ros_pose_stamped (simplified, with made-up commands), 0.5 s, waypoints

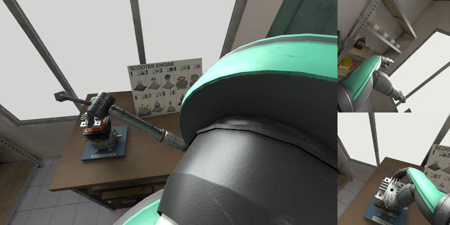R 522 -185 206, 38 34 -86, 69 -73 1, 69, tips 15 5 125, 22 89 125, 6 90 125, -10 43 56, -22 42 51. L 402 387 519, 63 -77 -10, -78 -61 -14, 96, tips 15 12 123, 21 -106 124, 4 -106 125, -13 -107 122, -28 -104 102. Base. Head -54 48. Camera 47 -64 644, 39 -55 -74, -81 -58 0
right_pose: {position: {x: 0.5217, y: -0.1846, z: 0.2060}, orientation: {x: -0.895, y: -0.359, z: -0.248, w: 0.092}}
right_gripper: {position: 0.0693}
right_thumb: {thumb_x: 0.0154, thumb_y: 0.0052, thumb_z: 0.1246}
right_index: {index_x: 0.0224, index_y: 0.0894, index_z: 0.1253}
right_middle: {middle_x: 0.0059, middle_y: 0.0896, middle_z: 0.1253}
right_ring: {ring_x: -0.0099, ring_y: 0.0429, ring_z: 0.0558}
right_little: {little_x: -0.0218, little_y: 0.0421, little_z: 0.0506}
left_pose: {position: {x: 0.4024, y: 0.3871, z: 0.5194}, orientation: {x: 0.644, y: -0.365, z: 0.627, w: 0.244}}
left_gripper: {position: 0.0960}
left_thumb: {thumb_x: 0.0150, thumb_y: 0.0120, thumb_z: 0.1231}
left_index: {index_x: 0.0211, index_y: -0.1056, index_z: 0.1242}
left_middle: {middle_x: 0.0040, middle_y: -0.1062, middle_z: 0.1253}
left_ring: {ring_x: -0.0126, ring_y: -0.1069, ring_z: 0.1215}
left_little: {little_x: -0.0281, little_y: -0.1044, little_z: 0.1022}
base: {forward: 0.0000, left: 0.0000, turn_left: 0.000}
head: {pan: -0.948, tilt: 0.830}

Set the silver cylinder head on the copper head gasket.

right_pose: {position: {x: 0.5220, y: -0.1848, z: 0.1946}, orientation: {x: -0.895, y: -0.358, z: -0.249, w: 0.092}}
right_gripper: {position: 0.0554}
right_thumb: {thumb_x: 0.0164, thumb_y: 0.0352, thumb_z: 0.1206}
right_index: {index_x: 0.0208, index_y: 0.0754, index_z: 0.1248}
right_middle: {middle_x: 0.0066, middle_y: 0.0738, middle_z: 0.1233}
right_ring: {ring_x: -0.0100, ring_y: 0.0432, ring_z: 0.0558}
right_little: {little_x: -0.0211, little_y: 0.0413, little_z: 0.0512}
left_pose: {position: {x: 0.4020, y: 0.3871, z: 0.5197}, orientation: {x: 0.644, y: -0.365, z: 0.626, w: 0.244}}
